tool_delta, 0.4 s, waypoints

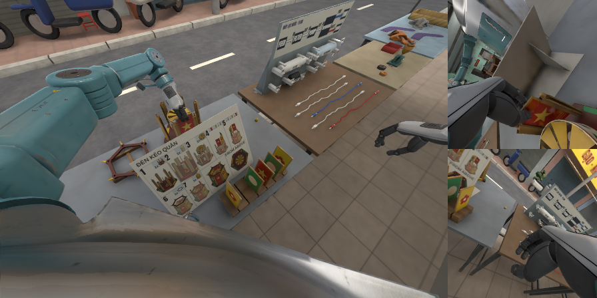R 540 410 282, 1 100 3, -36 -2 93, 21, tips 15 29 124, 24 65 125, 6 65 125. L -170 453 468, 23 97 6, -53 7 85, 0, tips 15 -39 124, 24 -54 126, 7 -54 125. Base. Head 15 56. Camera 647, 0 83 56, 100 0 0

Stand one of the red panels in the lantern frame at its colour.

R500500500500500500501t500500500i500500500m500500500 L506502524500500500501t501494498i499503499m500503499 B500500500 E499500
